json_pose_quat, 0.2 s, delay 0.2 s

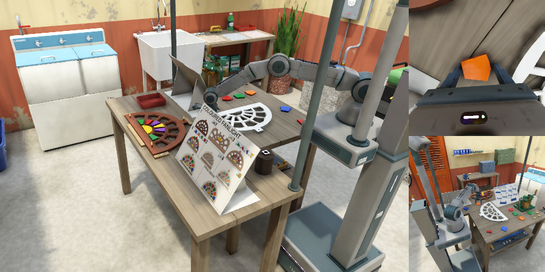R 507 512 17, 0 0 -100, 69 -73 0, 79. Base. Camera -684 1229 870, 74 -42 -53, -48 -87 3
{"arm": {"position": [0.507, 0.512, 0.017], "rotation": [0.000, -0.929, -0.370, -0.001], "gripper": 0.079}, "base": [0.000, 0.000, 0.000]}

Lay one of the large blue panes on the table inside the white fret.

{"arm": {"position": [0.507, 0.508, 0.040], "rotation": [0.001, -0.929, -0.370, -0.002]}}
